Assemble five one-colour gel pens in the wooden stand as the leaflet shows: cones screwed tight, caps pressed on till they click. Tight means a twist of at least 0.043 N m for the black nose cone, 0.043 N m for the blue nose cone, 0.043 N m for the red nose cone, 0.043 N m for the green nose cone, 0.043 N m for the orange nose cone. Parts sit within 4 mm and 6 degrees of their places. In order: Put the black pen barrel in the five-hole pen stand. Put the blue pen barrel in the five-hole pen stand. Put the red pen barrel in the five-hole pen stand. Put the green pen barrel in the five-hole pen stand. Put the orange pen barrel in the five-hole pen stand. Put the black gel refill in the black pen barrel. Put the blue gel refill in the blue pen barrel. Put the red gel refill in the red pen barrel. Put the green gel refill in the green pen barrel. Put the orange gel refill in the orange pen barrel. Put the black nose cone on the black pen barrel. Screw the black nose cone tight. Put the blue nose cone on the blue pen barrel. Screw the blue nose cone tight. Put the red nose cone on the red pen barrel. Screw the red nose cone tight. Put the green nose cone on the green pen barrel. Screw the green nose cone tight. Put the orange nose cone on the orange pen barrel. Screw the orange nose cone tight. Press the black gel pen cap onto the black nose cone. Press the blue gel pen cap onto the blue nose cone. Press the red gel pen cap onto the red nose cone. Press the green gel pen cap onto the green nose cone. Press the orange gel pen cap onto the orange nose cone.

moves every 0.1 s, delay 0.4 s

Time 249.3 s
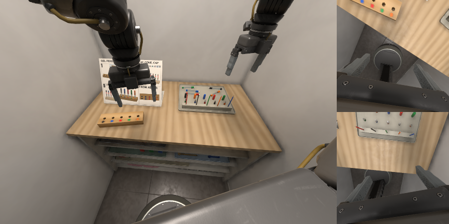C546 R571557362500600500597500524110e597483303 L469570331500600500597500524110e421488288

hold
R500498500 L500498500
R500495500e500495500 L500495500e500495500
R500490500e500490500 L500490500e500490500
R499485499e501484500 L500485500e499484501
R499480499e500480500 L500480499e500480500
R500475500e499477499 L500475499e500477499
R500472500e497476498 L500472499e501475497
R500474500e498476499 L500473500e501476498
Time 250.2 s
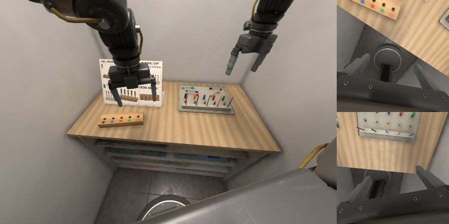C546 R571556362500600500597500524110e597481303 L469570331500600500597500524110e421486288

R500477499e500477500 L500477500e500477500
R500478500e500478500 L500478500e500478500
R500478500e500478500 L500479501e500478500
R500478500e500478500 L500478500e500478500
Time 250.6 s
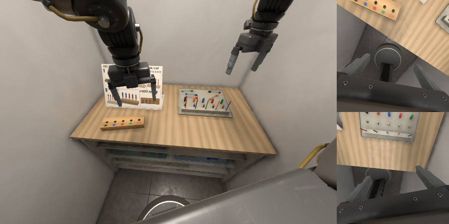C546 R571555362500600500597500524110e596480302 L469568330500600500597500524110e422485287

R500477500e500478500 L499478499e500478500
R500478500e500478500 L499478499e500478500
R500479500e501479500 L500479500e500479501
R500478500e500478500 L500478500e500478500
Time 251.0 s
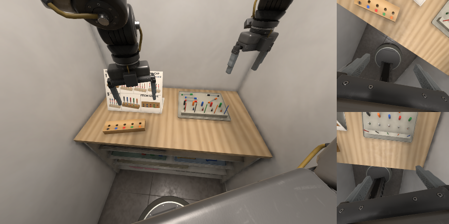C546 R571555362500600500597500524110e596481302 L469568331500600500597500524110e422486288

R500479500e500479500 L500479500e500479500
R500479500e500479500 L500479500e500479500
R500479499e501479500 L500479500e500479501
R500478499e500478500 L500477500e500478500
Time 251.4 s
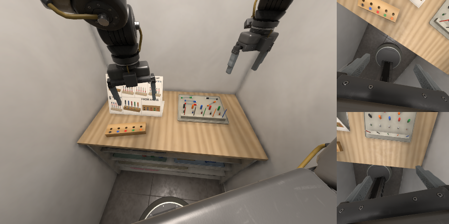C546 R571555362500600500597500524110e596481302 L469568331500600500597500524110e422486288

R500478500e500478500 L500478500e500478500
R500478500e500478500 L500479499e500478500
R499478500e500478500 L500478499e500478500
R499478500e500479500 L500478500e500478500
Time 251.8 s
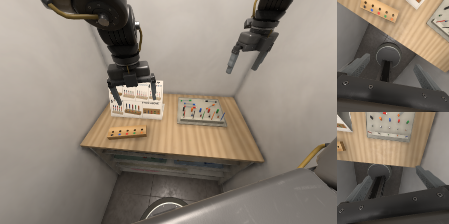C546 R571555362500600500597500524110e596482302 L469568331500600500597500524110e422487288

R500478500e500479500 L500478500e500479500
R500479500e501479500 L499480500e500479501
R500480500e501478500 L500480500e499479501
R500483499e503480501 L500483500e499480502
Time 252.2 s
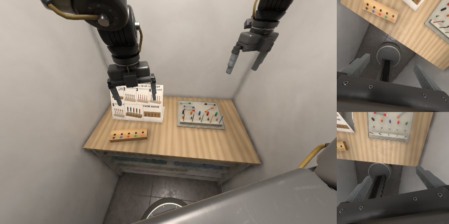C546 R571555362500600500597500524110e596482302 L469568330500600500597500524110e422487288

R500487499e503484502 L500486500e499484502
R500491500e502490501 L499491500e499490501
hold
L500499500
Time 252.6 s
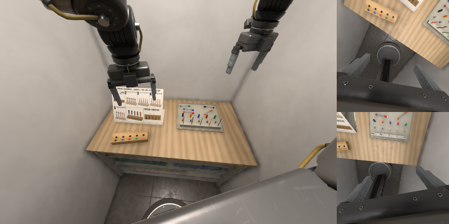C546 R571555362500600500597500524110e596481302 L469569331500600500597500524110e422486288

hold
hold
hold
B505500498
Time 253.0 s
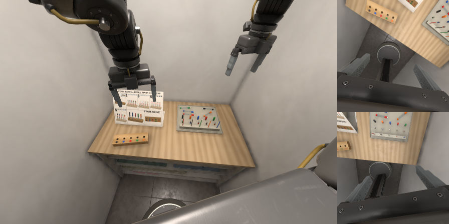C546 R571557362500600500597500524110e597483303 L469570331500600500597500524110e421488289

B517500492
B532500485
B544499479
R499504509 B553499474
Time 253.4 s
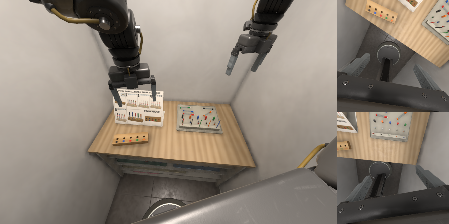C546 R571556362500600500597500524110e597483303 L469570331500600500597500524110e421488289

B558498472
B556499474
B552499477
B542499481
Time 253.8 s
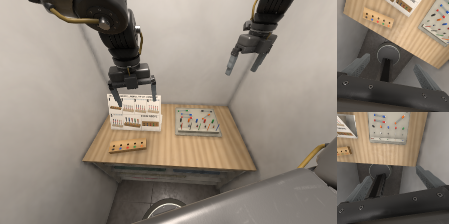C546 R571556362500600500597500524110e597483304 L469570331500600500597500524110e422488289

B527499486
B513500494
B503500505
B500500515
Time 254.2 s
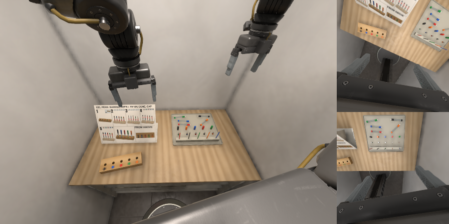C546 R571557362500600500597500524110e597482300 L469570330500600499597500524110e421487284

B500500526
R496500501 L497500500 B500500537
B500500548
L497501503 B500500557
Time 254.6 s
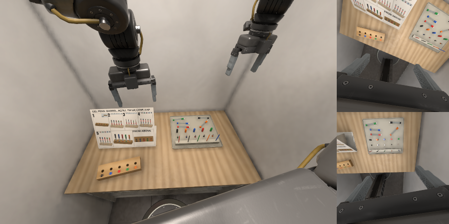C546 R571557362500600500597500524110e596483303 L469570331500600500597500524110e421488289

R498499500 B500500564
B499500570
R499498497 B499500576
L499499498 B500500578
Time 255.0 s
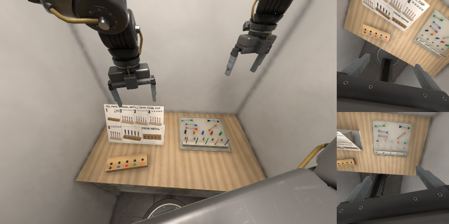C546 R571557362500600500597500524110e598483300 L469570330500600500597500524110e422487290

R499500501 L499500500 B500500581
B500500581
B500500580
B500500576
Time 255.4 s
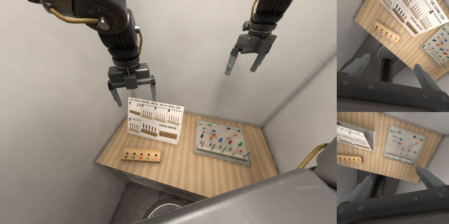C546 R571556362500600500597500524110e596483303 L469570331500600500597500524110e421487289

B500500571
B500500563
B500500557
R502500500 L502500500 B500500546
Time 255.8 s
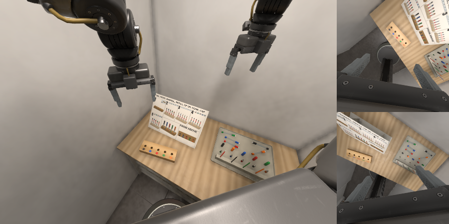C546 R571557362500600500597500524110e596482303 L469570330500600500597500524110e421487288

B500500537
R502500499 B500500526
B500500514
R502500498 L502499499
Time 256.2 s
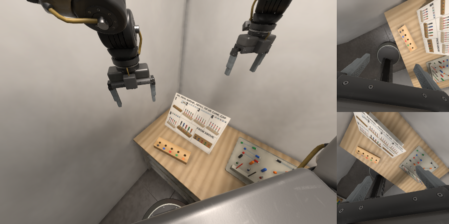C546 R571557362500600500597500524110e597482303 L469570330500600500597500524110e421487288

hold
hold
hold
hold
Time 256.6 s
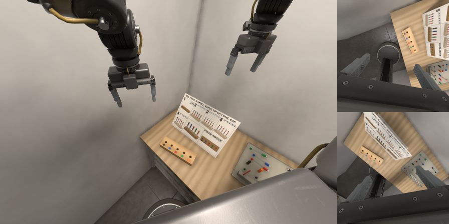C546 R571556362500600500597500524110e597482303 L469570330500600500597500524110e422487288

R499499500
L499500500
hold
hold
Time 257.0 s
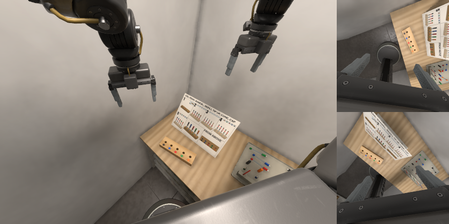C546 R571557362500600500597500524110e597483303 L469570330500600500597500524110e421487288

hold
R510510494 L491499495499497500500
R521520488500499500500 L480497489498494499500
R533528480500498500500 L470495483497491499500
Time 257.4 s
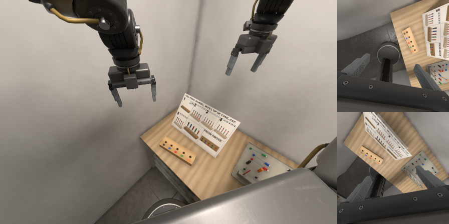C546 R571557362500600500597500524110e597483303 L469570331500600500597500524110e421487288

R539530475500497500500 L465494479497490499500
R542530472500497500500 L462494478497489499500
R542529471500496500492e537516474 L463495479496489499500
R541529471500496500500e533515473 L470496483496490499500
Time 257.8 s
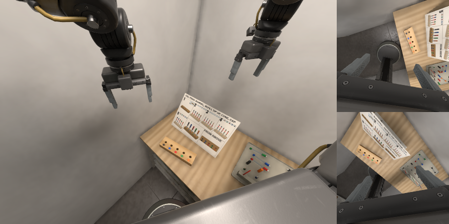C546 R579563357500600500597500526110e606486300 L462569327501600497595500531110e414487286

R541529472500496500482e531516472 L477498488497493499500
R541530473500496499500e527515473 L488499494
R542531473500496499488e524514472
R542531473500496500500e524519473 L501499500
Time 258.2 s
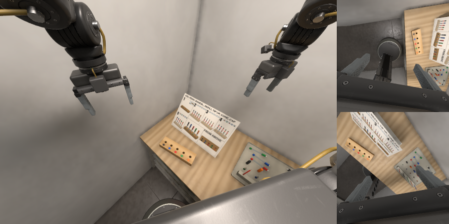C546 R594574348500600500595500530110e619492293 L449567320503600494590500544110e402487281

R543532473499496500491
R542532475499496499500
R540533476500496499490
R540534477500496499500
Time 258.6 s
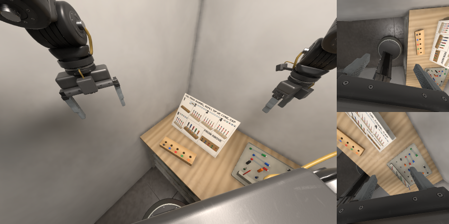C546 R613588335499600501593500536083e633501278 L445567317504600492588500548110e396487278

R540535478500496499491
R540536480500495499500
R540538481500495499490
R540539482500496499500
